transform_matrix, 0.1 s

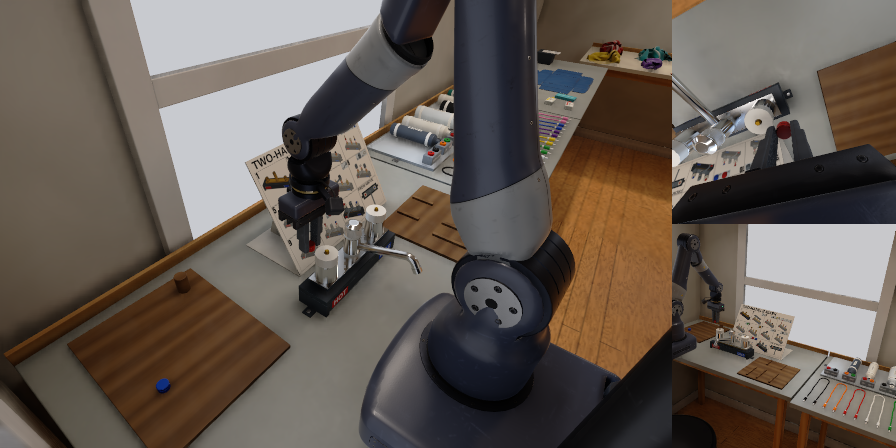R 407 -34 187, 0 1 -100, 10 100 1, 21. Base. Camera 56 388 655, 45 -65 -61, -81 -59 3
matrix: -0.995 0.099 0.004 0.407 0.099 0.995 0.008 -0.034 -0.003 0.008 -1.000 0.187; gripper: 0.021
base: 0.000 0.000 0.000

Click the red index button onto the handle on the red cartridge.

matrix: -1.000 0.016 0.001 0.400 0.016 1.000 -0.001 -0.070 -0.001 -0.001 -1.000 0.178; gripper: 0.010
